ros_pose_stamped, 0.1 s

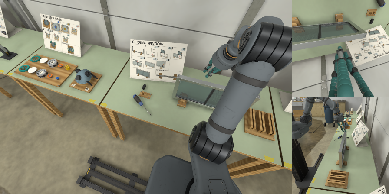R 654 63 312, 32 17 -93, -61 79 -7, 20. Base. Camera 8 194 880, 54 20 -82, 34 -94 0
pose: {position: {x: 0.6539, y: 0.0631, z: 0.3123}, orientation: {x: -0.324, y: 0.928, z: 0.027, w: 0.182}}
gripper: {position: 0.0205}
base: {forward: 0.0000, left: 0.0000, turn_left: 0.000}

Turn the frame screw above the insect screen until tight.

pose: {position: {x: 0.6519, y: 0.0134, z: 0.3113}, orientation: {x: -0.464, y: 0.872, z: 0.045, w: 0.150}}
